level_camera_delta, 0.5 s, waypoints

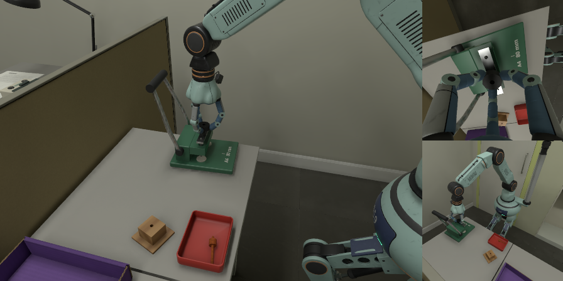R -20 442 714, 0 100 1, 52 1 -86, 28, tips 0 -23 145, 18 12 145, -18 11 145. Base. Camera 557, 0 57 82, 100 0 0

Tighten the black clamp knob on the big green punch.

R501500501499636501485t500530481i464477470m536479469 B500500500
